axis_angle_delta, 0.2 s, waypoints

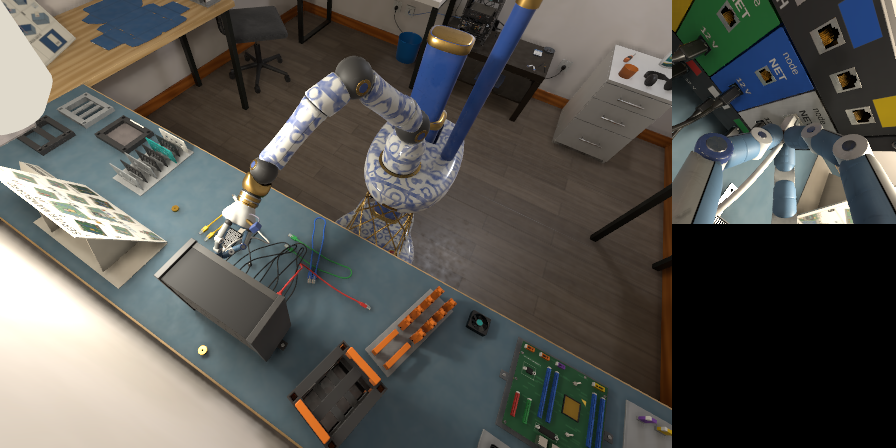R 694 -308 175, 84 -7 -53, 19 -89 42, 3, tips 0 -10 146, 7 5 144, -8 5 147. Base. Camera 915 92 953, -49 -18 -85, -44 89 7

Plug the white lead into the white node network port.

position: -0.3 0.0 -0.1; rotation: 0.17 0.98 -0.08 0.3; gripper: 0.5; thumb: 0.0 1.6 -0.9; index: -1.7 -1.1 -1.2; middle: 2.1 -1.2 -1.5
base: 0.0 0.0 0.0
